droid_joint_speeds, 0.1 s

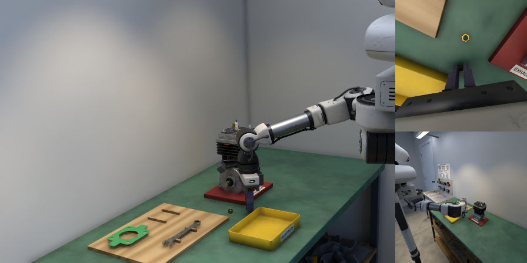R joints 71 94 -105 109 -90 75 0, 686 -140 24, 0 1 -100, 62 -79 -1, 12. Torso joints 665. Base. Camera -60 1241 680, 54 -80 -25, -84 -55 -6

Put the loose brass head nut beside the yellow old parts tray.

[-0.04, -0.06, -0.07, -0.06, -0.04, -0.03, 0.00, 1.00, 0.008, 0.000, 0.000, 0.00]
